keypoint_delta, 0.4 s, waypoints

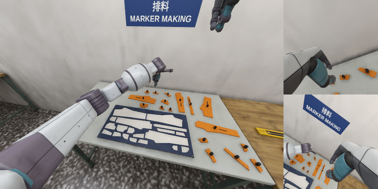R 263 23 415, 0 100 0, 20 0 98, 13, tips 21 34 153, 23 82 155, 8 54 93. L 119 470 746, -1 100 6, 5 6 -100, 13, tips 22 -35 153, 23 -82 154, 9 -54 93. Base. Camera 603, 0 63 78, 100 0 0

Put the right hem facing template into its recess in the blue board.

R500500500498500496500500504t500500500i500499499m500501501 L519572508500500499499499508t500500500i500500500m499500500 B500500500
